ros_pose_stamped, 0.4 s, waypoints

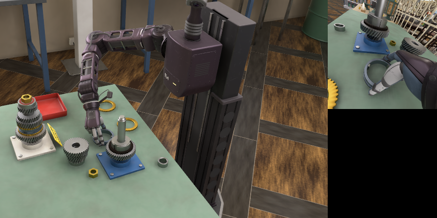R 397 -32 14, -30 23 -93, 53 85 4, 81, tips 13 -7 104, 20 89 105, 5 86 106, -9 36 47, -18 35 43. Base. Camera 846 1045 992, -46 -68 -58, -86 50 10
pose: {position: {x: 0.3966, y: -0.0322, z: 0.0138}, orientation: {x: -0.268, y: -0.944, z: -0.070, w: 0.176}}
gripper: {position: 0.0806}
thumb: {thumb_x: 0.0130, thumb_y: -0.0074, thumb_z: 0.1042}
index: {index_x: 0.0202, index_y: 0.0885, index_z: 0.1045}
middle: {middle_x: 0.0049, middle_y: 0.0860, middle_z: 0.1057}
ring: {ring_x: -0.0086, ring_y: 0.0357, ring_z: 0.0469}
little: {little_x: -0.0182, little_y: 0.0348, little_z: 0.0427}
base: {forward: 0.0000, left: 0.0000, turn_left: 0.000}

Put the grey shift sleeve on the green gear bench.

pose: {position: {x: 0.3958, y: -0.0327, z: 0.0113}, orientation: {x: -0.264, y: -0.945, z: -0.065, w: 0.182}}
thumb: {thumb_x: 0.0131, thumb_y: -0.0095, thumb_z: 0.1032}
index: {index_x: 0.0197, index_y: 0.0891, index_z: 0.1040}
middle: {middle_x: 0.0052, middle_y: 0.0880, middle_z: 0.1056}
ring: {ring_x: -0.0090, ring_y: 0.0351, ring_z: 0.0475}
little: {little_x: -0.0177, little_y: 0.0340, little_z: 0.0435}
base: {forward: -0.0006, left: -0.0006, turn_left: -0.001}
